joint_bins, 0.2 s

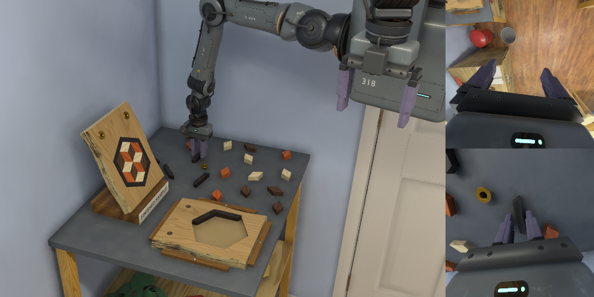R joints 22 97 -116 86 4 11 -102, 1 -680 874, 0 0 -100, 16 -99 0, 28. L joints 147 -5 -139 65 -77 72 141, 530 72 1472, 0 0 -100, 0 100 0, 94. Torso joints 744. Base. Camera 1312 288 1839, -72 -48 -50, -56 83 2

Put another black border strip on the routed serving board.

128 127 128 127 129 128 129 0 128 128 128 128 128 128 128 255 128 128 128 128
